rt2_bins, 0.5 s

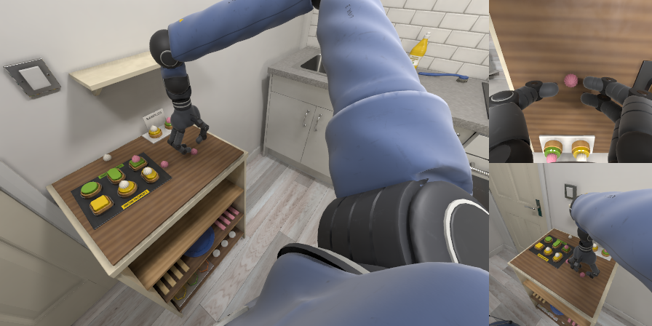R 716 -283 50, 1 -1 -100, -15 99 -1, 38, tips 0 -31 159, 15 30 160, -15 29 160. Base. Camera 119 -58 563, 54 -45 -71, -64 -77 0

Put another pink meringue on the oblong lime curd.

0 128 128 120 128 128 128 208 128 131 128 128 124 128 128 125 128 128 128 128
